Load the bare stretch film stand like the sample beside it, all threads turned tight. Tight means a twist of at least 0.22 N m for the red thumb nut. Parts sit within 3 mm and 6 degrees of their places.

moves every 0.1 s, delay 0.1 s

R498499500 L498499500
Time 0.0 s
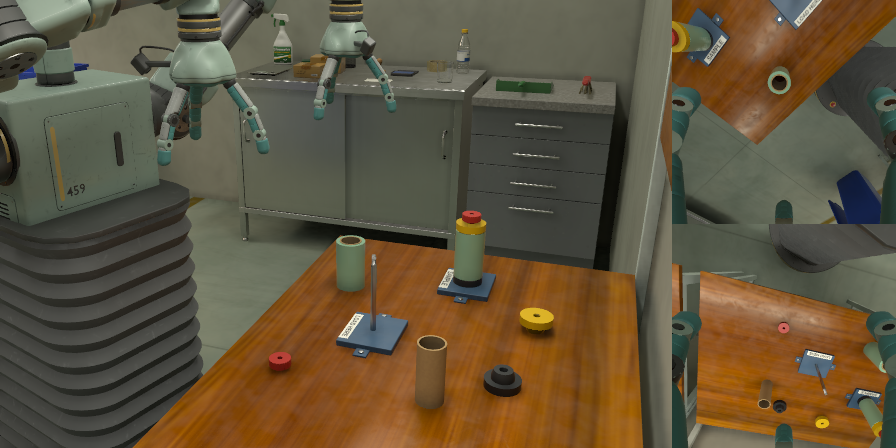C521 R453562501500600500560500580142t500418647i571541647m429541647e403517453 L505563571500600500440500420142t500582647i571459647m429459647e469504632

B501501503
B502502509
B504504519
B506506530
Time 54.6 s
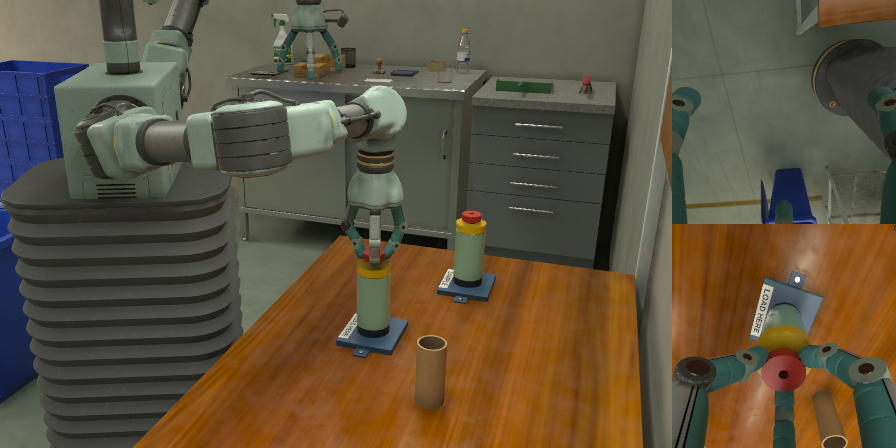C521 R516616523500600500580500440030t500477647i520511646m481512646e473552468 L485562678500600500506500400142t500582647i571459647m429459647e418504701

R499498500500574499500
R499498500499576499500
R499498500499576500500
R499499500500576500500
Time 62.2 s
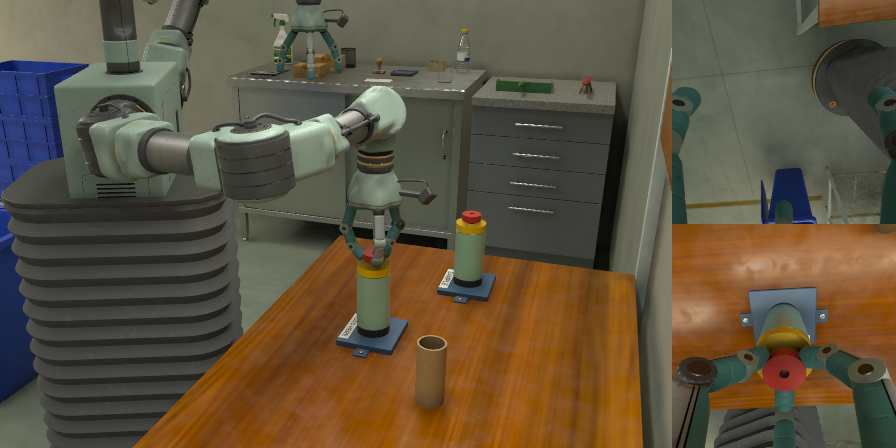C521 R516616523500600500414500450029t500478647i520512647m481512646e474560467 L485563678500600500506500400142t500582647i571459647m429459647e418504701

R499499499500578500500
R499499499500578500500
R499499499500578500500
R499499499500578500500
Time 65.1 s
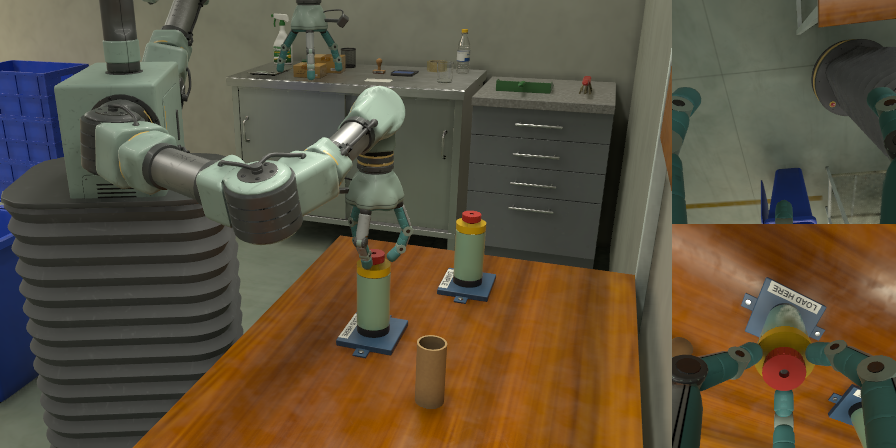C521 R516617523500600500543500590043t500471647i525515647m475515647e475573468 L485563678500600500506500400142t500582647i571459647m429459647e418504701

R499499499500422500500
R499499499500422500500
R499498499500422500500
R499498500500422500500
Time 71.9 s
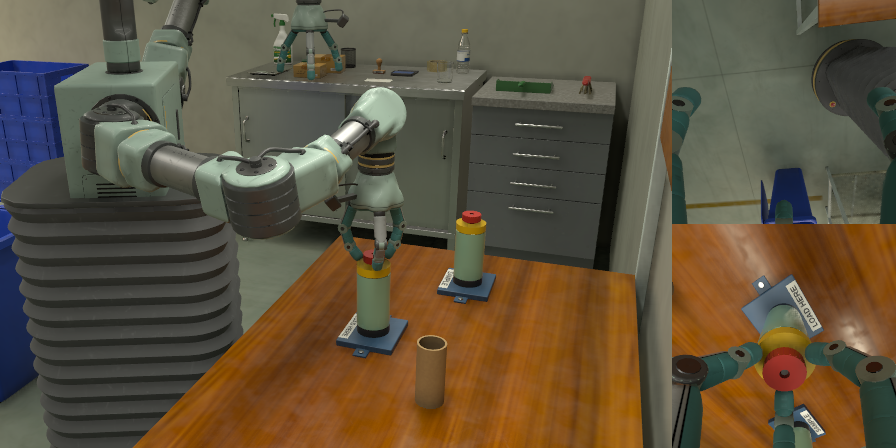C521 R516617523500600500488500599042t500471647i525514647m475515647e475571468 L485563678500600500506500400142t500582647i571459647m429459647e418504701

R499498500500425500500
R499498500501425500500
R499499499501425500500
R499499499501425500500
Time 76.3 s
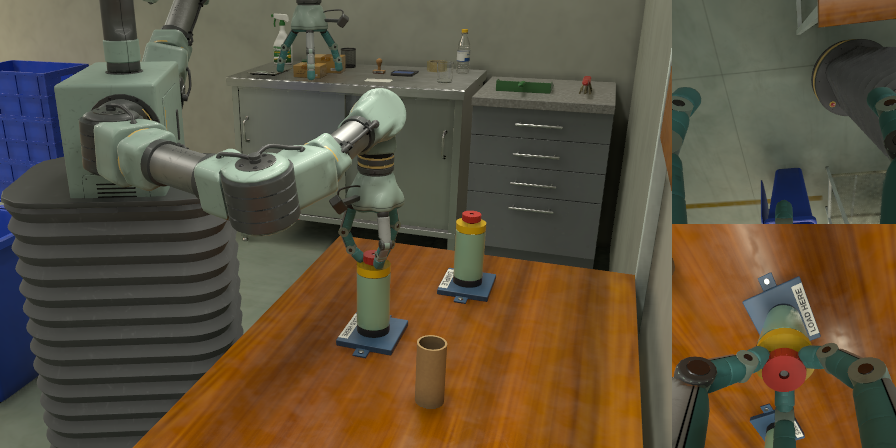C521 R516617523500600500478499598029t500478646i519511646m481512646e475570467 L485563678500600500506500400142t500582647i571459647m429459647e418504701

R499497500499547500500
R499497500500547500500
R499497500500547499500
R499497500500547499500
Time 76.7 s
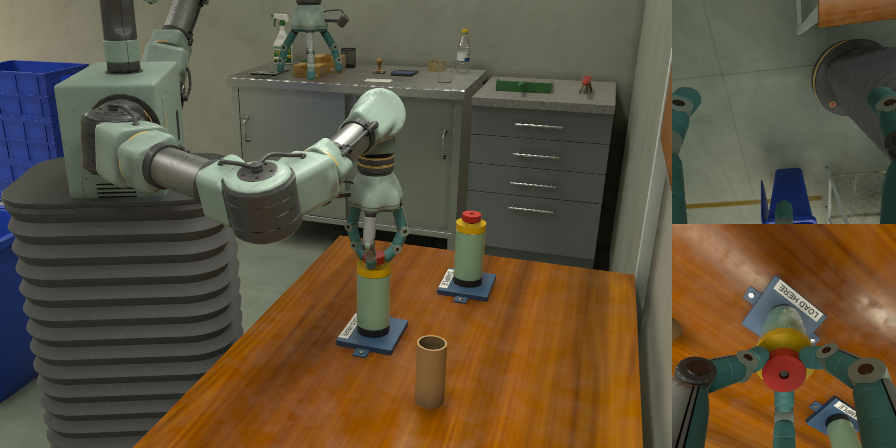C521 R516617523500600500529500596029t500478646i519511646m481512646e475573468 L485563678500600500506500400142t500582647i571459647m429459647e418504701

R499497500500547500500
R499497500500548500500
R499497500500548500500
R499497500500548500500
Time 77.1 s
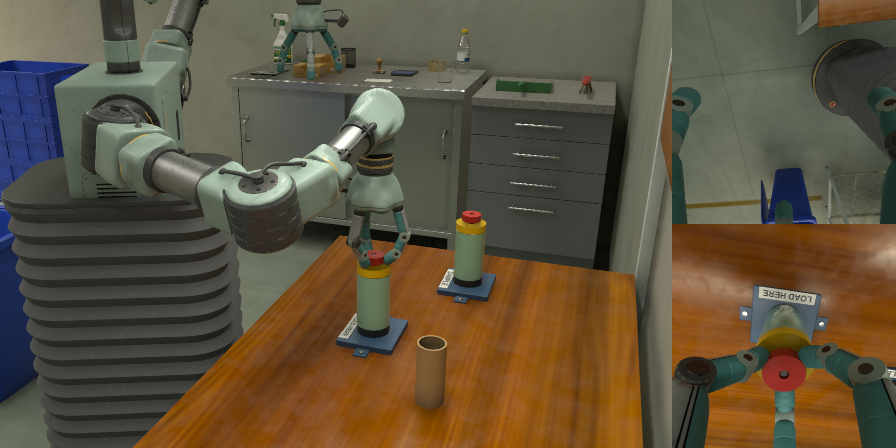C521 R516617523500600500568500574029t500478646i520511646m481512646e475577469 L485563678500600500506500400142t500582647i571459647m429459647e418504701

R499497500500547500500e504514507
R499497500500540500500i473491486m519482488
R499497500500526500500
Rm517480487
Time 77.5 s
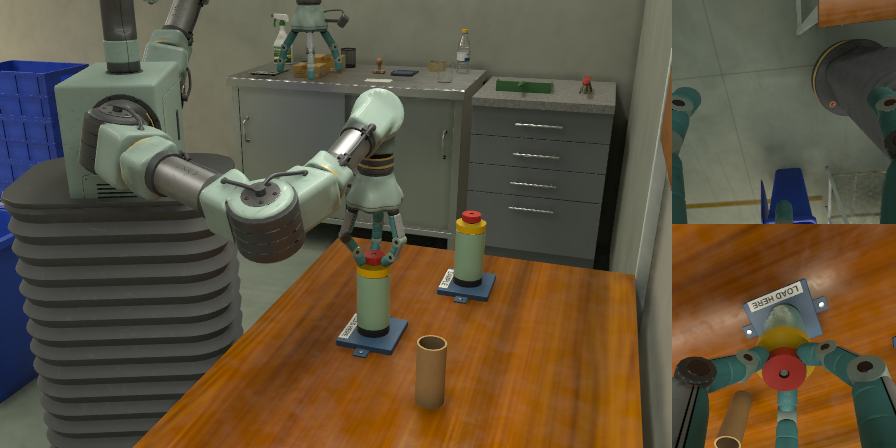C521 R516617523500600500597500525029t500478646i521508646m483514646e476581470 L485563678500600500506500400142t500582647i571459647m429459647e418504701

Ri472494485
hold
Ri471495485m516478487
Rt500515493i480492490m515487491
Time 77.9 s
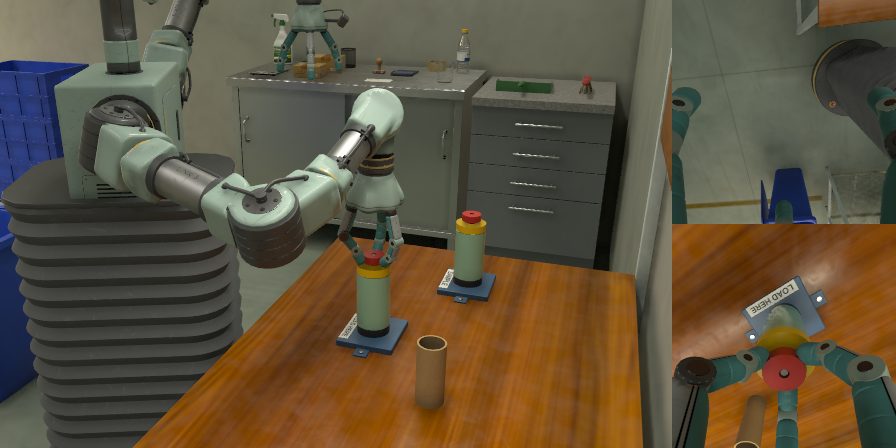C521 R516617523500600500599500515029t500478646i521508646m483514646e476583470 L485562678500600500506500400142t500582647i571459647m429459647e418504701

Rt500505498i492499497m504494497
Rt500499500i500501500m499500500
Rt500498500i501502500m498501500
Rt500497500i502502500m497501500
Rt500497500i503502500m497502500
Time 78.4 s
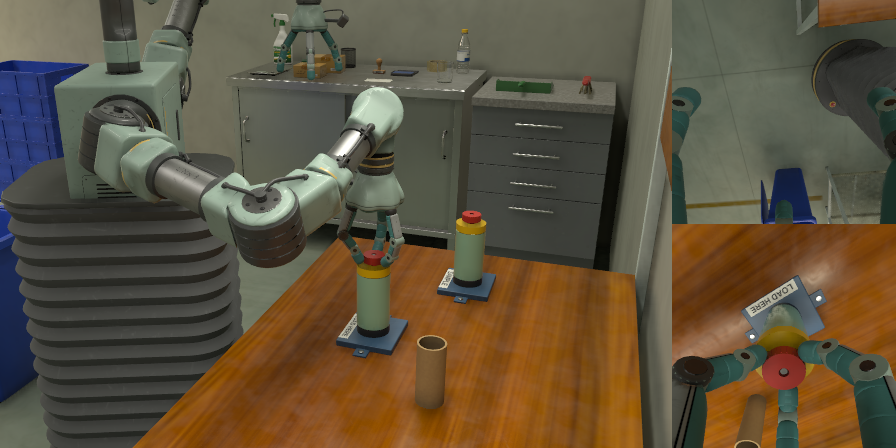C521 R516617523500600500599500515034t500475647i524509647m481515646e476582470 L485563678500600500506500400142t500582647i571459647m429459647e418504701

Rt500496500i502504500m495501500
Rt500498500i501504500m495500500
Rt500499500m496499500
Ri500502500m498499500
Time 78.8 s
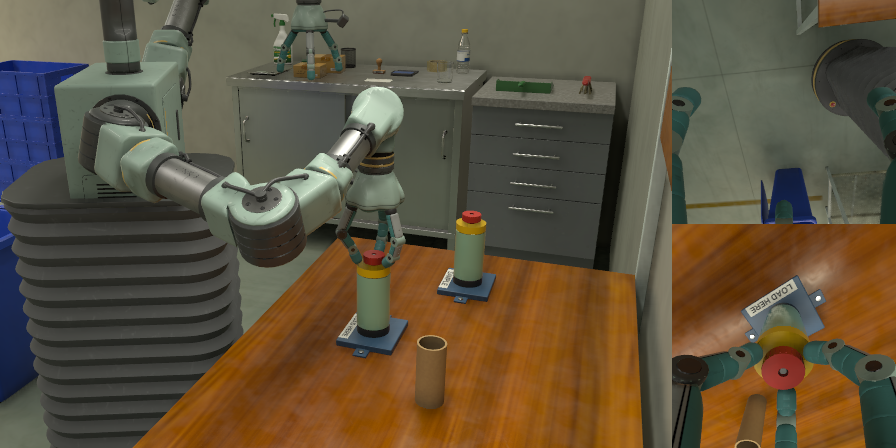C521 R516617523500600500599500515041t500471647i526513647m476516646e476582471 L485563678500600500506500400142t500582647i571459647m429459647e418504701

Rm499499500
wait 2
R499499500500479500500
R499499500500458500500
R499499500500439500500
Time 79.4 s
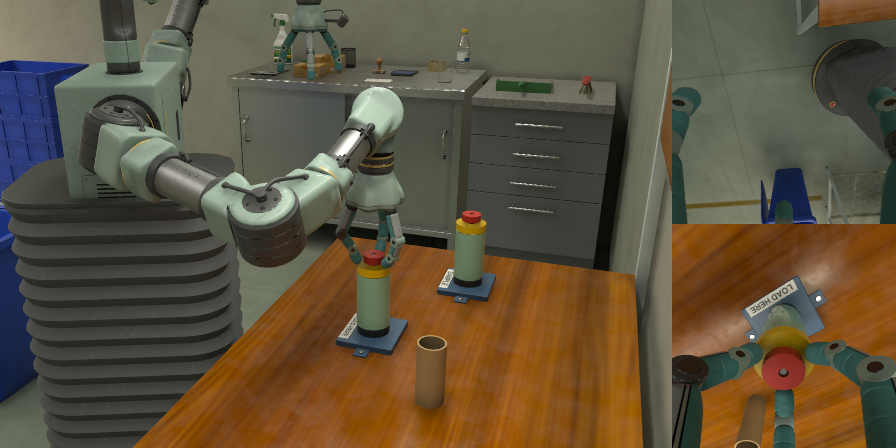C521 R516617523500600500598500518042t500471647i525514647m475515646e476582470 L485563678500600500506500400142t500582647i571459647m429459647e418504701

R499499500500433500500
R499499500500431500500
R499499499500430500500
R498499499500430500500
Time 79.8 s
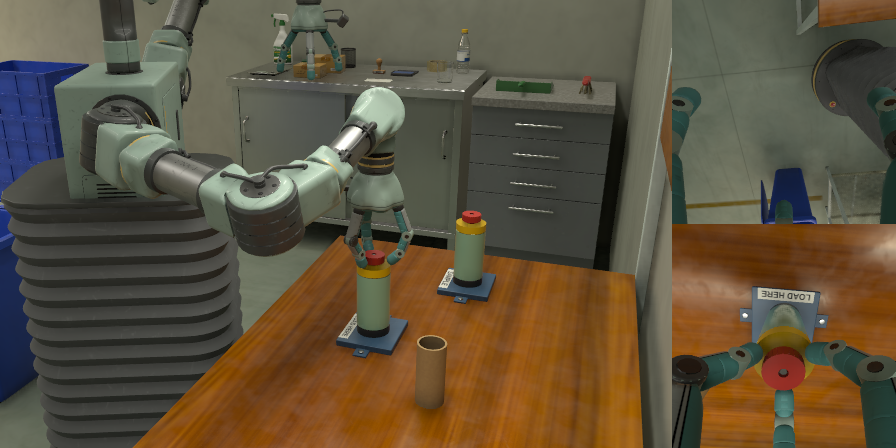C521 R516617523500600500565500576042t500471647i525514647m475515646e476577469 L485563678500600500506500400142t500582647i571459647m429459647e418504701

R498498499501430500500t500505500i496498500m503498500
R499498500501430500500i495498500m504498500
R499498500501434500500t500506500i495498500m504498500
R499499500500451500500t500506500i495497500m504498500
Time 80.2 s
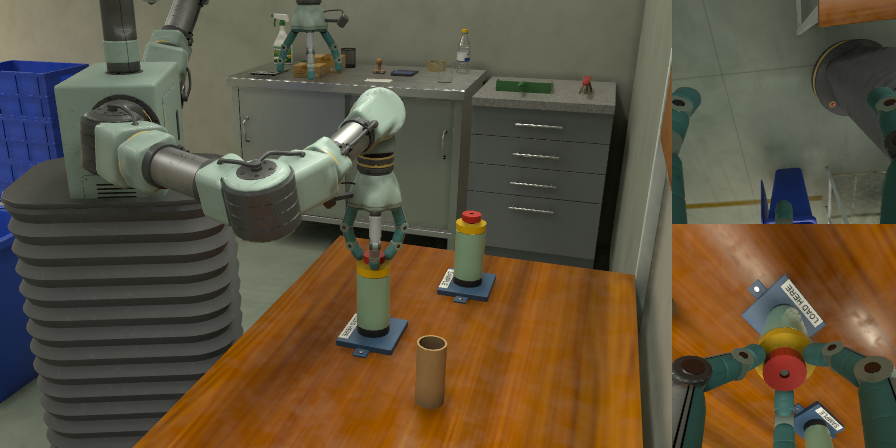C521 R516617523500600500494500600036t500475647i523513647m477514646e475572468 L485563678500600500506500400142t500582647i571459647m429459647e418504701

Rt500501500i500499500m504497500
Rt500504498i496497498m504498499
Rt500512495i486490493m513494494
Rt500519491i478485487m522489488
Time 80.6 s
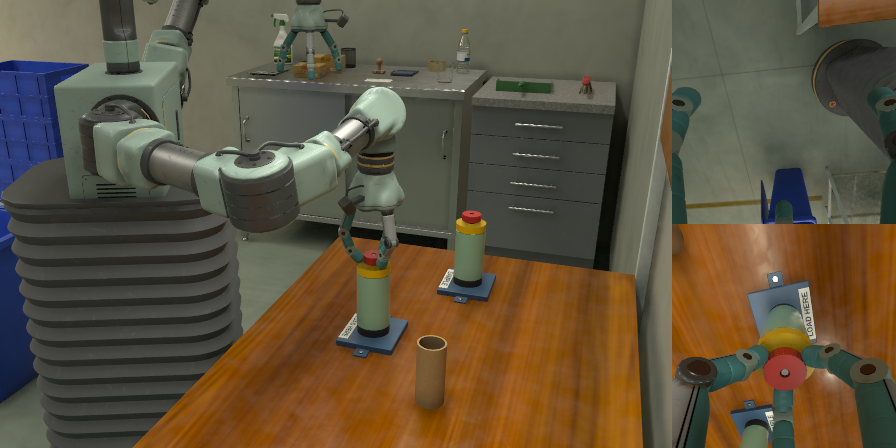C521 R516617523500600500454500589032t500476647i521513647m479511647e475569467 L485563678500600500506500400142t500582647i571459647m429459647e418504701

Rt500521490i476484485m524488486
R499498500500507500500m524489487
R499498500500519500500
R499498500500532500500
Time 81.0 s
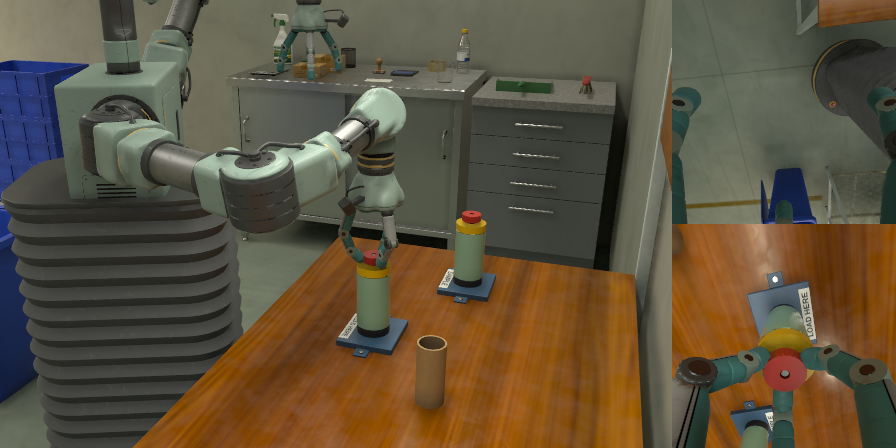C521 R516617523500600500456500590029t500478646i519513646m480511646e475569467 L485563678500600500506500400142t500582647i571459647m429459647e418504701

R499498500500540500500t500517492i480486488m520490489
R498498500500543500500i477488488m519488489
R498498500500544500500t500519491i473489486m519484488
R498498500500544500500i471493486m517481488
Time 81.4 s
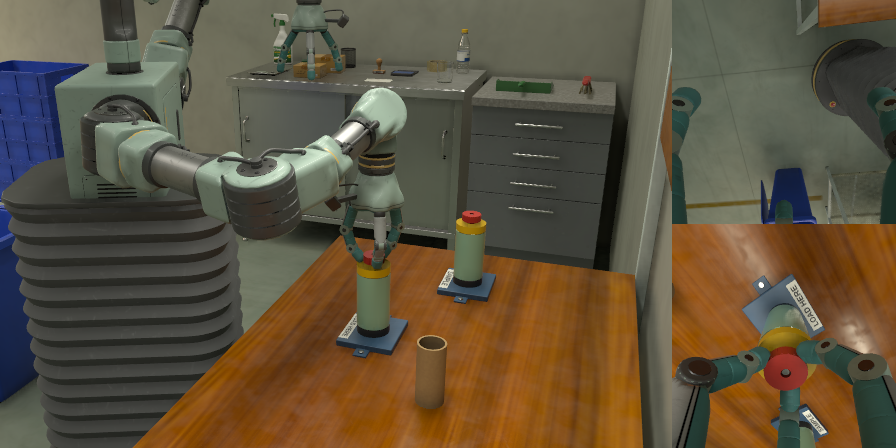C521 R516617523500600500496500600029t500479646i523506646m485516645e475572468 L485563678500600500506500400142t500582647i571459647m429459647e418504701

R498498501500544500500i470496486m514479489
R498498501500539500500i469497486m513478489
R498498501500531499500i469498486m512476489
R500498500500523499500i471502487m513473487
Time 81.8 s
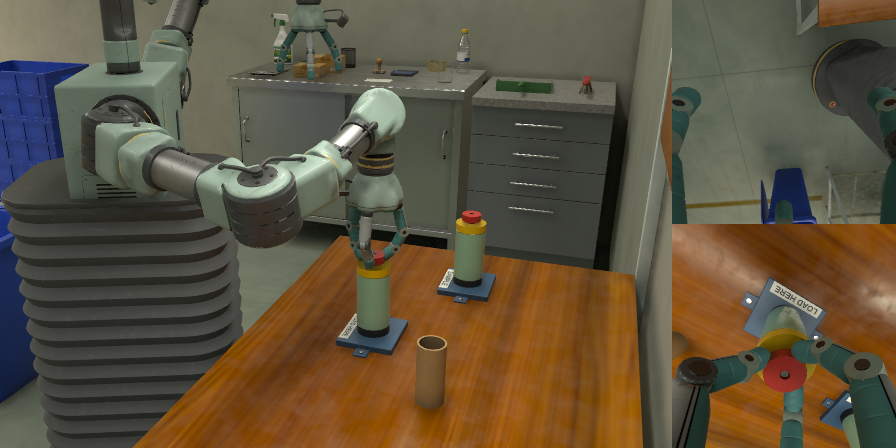C521 R516617523499600500540500592028t500479646i521503645m486519645e475574468 L485562678500600500506500400142t500582647i571459647m429459647e418504701

R501498500500518499500i471505488m512470487
R500499500500498500500i471507488m511468487
Rt501519490i471508488m510467486
hold
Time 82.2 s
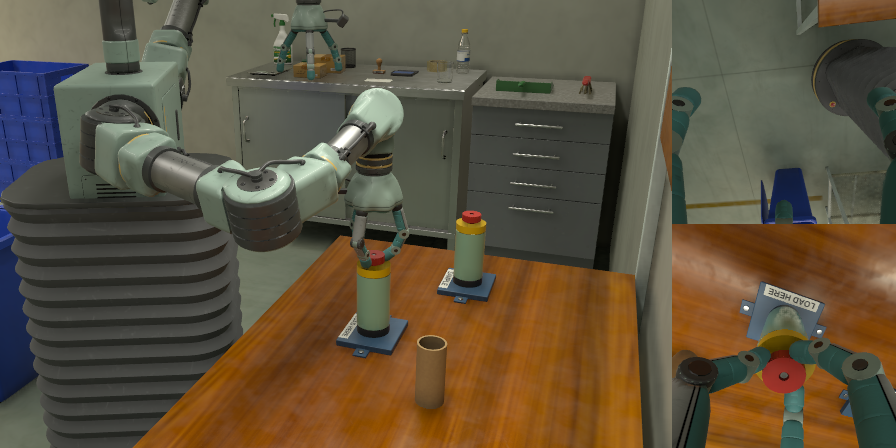C521 R515617523500600500551500586028t500479646i520503645m485519645e475576468 L485563678500600500506500400142t500582647i571459647m429459647e418504701

hold
Rt501519490i472507488
Rt501515493i479503491m513476489
Rt500505498i494500498m505493498
R501498499t500499500i501500500m499500500
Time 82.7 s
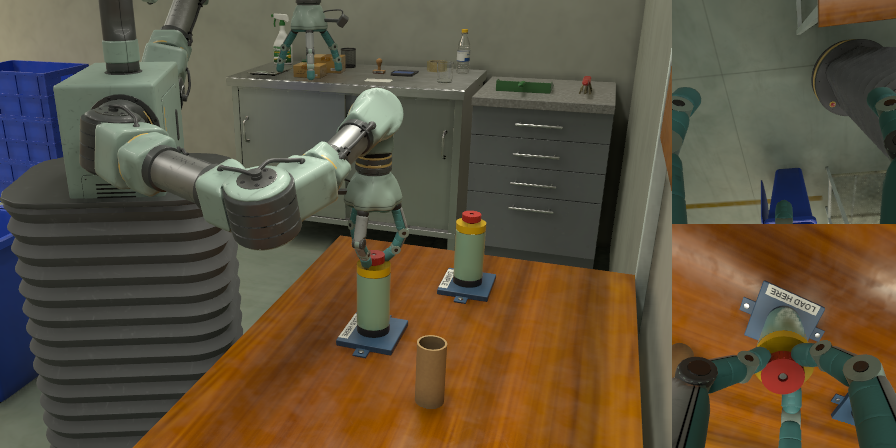C521 R515617523500600500546500589028t500478646i519505645m483518646e475575468 L485563678500600500506500400142t500582647i571459647m429459647e418504701

Rt500498500i501501500m498501500
R500496499t500497500i501503500m496501500
R500489499t500497500i502503500m496501500
R499479500t500489500i511511500m488502500
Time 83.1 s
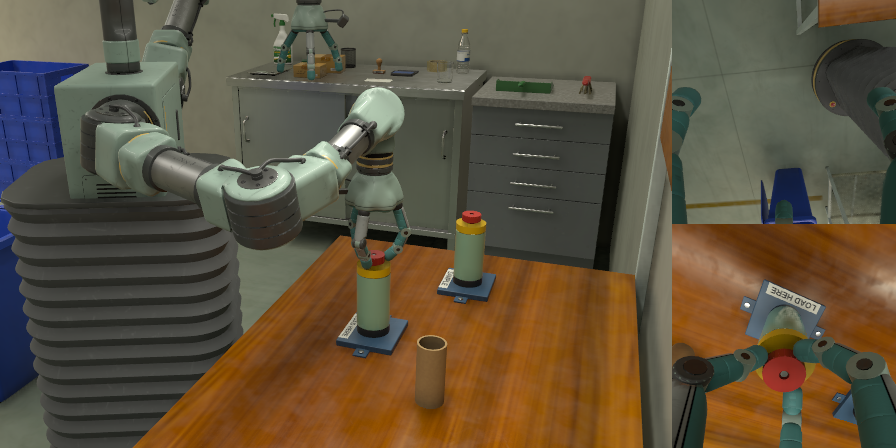C521 R516617523500600500547500588035t500475646i523505646m481520646e475575468 L485563678500600500506500400142t500582647i571459647m429459647e418504701

R499465500t500485500i516515500m485502501
R498454500i512514500m488501501
R498446500i505507500m493500500e504460506
R499444500i500502500e502455506
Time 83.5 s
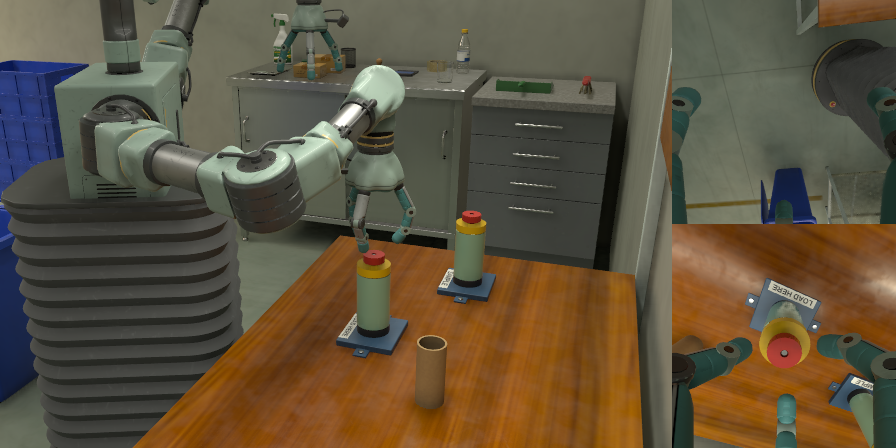C521 R516606523500600500547500589064t500461646i537520646m467522647e476570469 L485563678500600500506500400142t500582647i571459647m429459647e418504701

R499450500t500499500m498499500e501460506
R499459500
R498474500
hold
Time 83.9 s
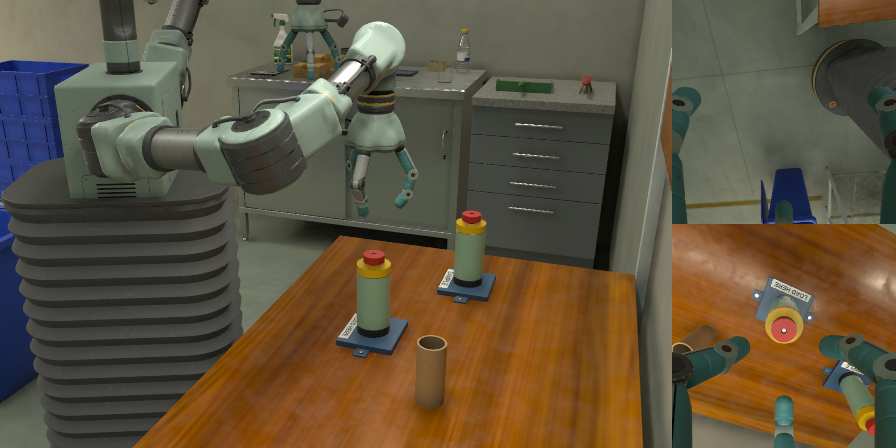C521 R516591523500600500547500589066t500459646i536521646m465521647e476557470 L485562678500600500506500400142t500582647i571459647m429459647e418504701

hold
hold
hold
hold
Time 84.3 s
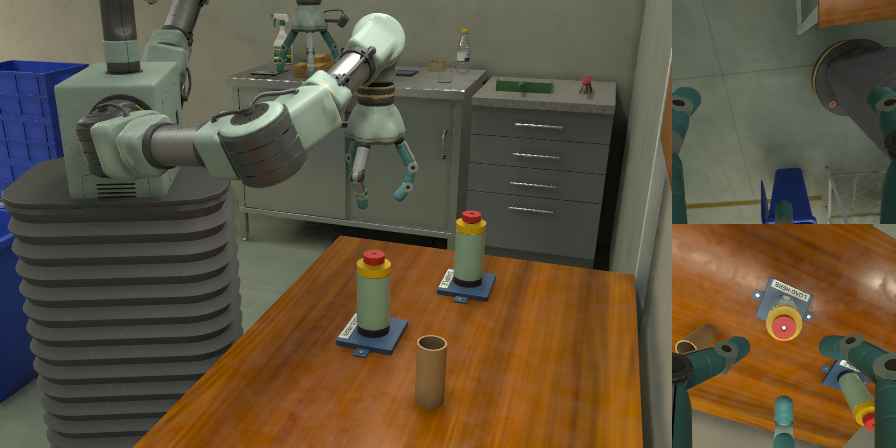C521 R516589523500600500547500588066t500459646i536521646m464521647e476555470 L485563678500600500506500400142t500582647i571459647m429459647e418504701

hold
hold
hold
hold
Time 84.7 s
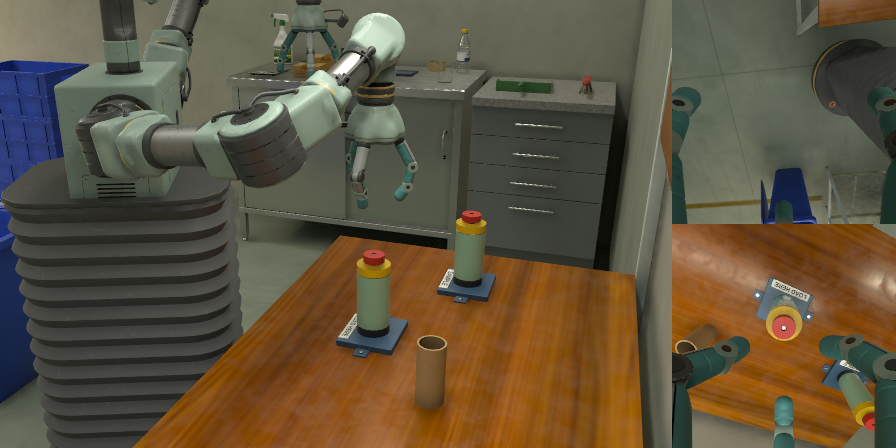C521 R516589523500600500547500589066t500459646i536521646m464521647e476555470 L485563678500600500506500400142t500582647i571459647m429459647e418504701

hold
hold
hold
hold
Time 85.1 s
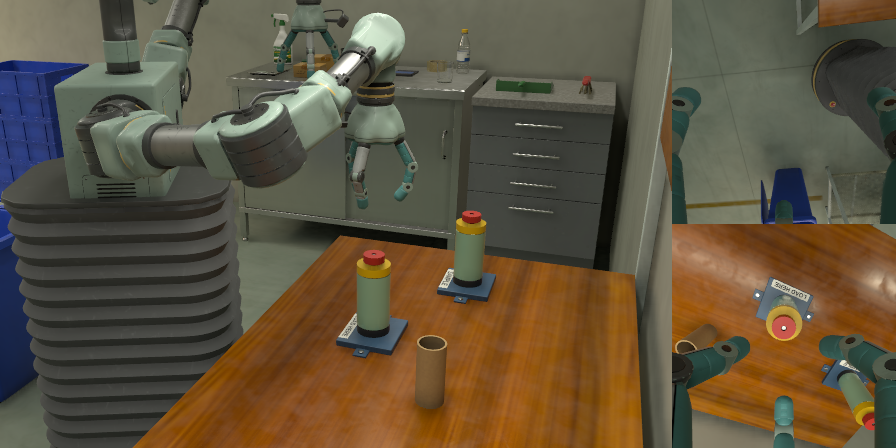C521 R516589523500600500547500589066t500459646i536521646m464521647e476555470 L485563678500600500506500400142t500582647i571459647m429459647e418504701

done
